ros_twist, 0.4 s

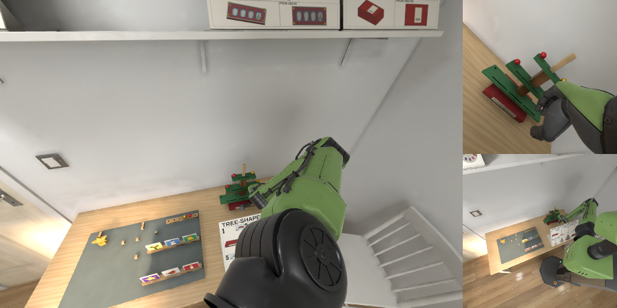R 223 -566 200, -16 -24 -96, 65 -76 8, 30, tips 15 24 125, 24 69 125, 6 70 126, -10 40 66. Base. Head -60 39. Camera 92 -75 902, 39 -68 -63, -87 -49 0

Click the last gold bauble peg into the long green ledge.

twist: {linear: {x: 0.002, y: 0.000, z: 0.001}, angular: {x: 0.00, y: -0.01, z: 0.00}}
gripper: {position: 0.030}
thumb: {thumb_x: 0.000, thumb_y: 0.000, thumb_z: 0.000}
index: {index_x: 0.000, index_y: 0.000, index_z: 0.000}
middle: {middle_x: 0.000, middle_y: 0.000, middle_z: 0.000}
ring: {ring_x: 0.000, ring_y: 0.000, ring_z: 0.000}
cmd_vel: {linear: {x: 0.000, y: 0.000}, angular: {z: 0.167}}
head: {pan: 0.00, tilt: 0.00}
